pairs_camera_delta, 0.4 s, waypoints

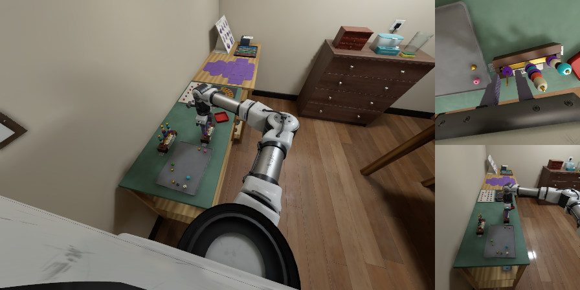R -69 -86 802, 0 62 79, 26 -76 60, 28. Base. Camera 664, 0 -62 -79

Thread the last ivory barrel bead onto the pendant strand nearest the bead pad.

position x=-9 y=-1 z=-58 | base forward=+0 left=+0 turn_left=+0.0
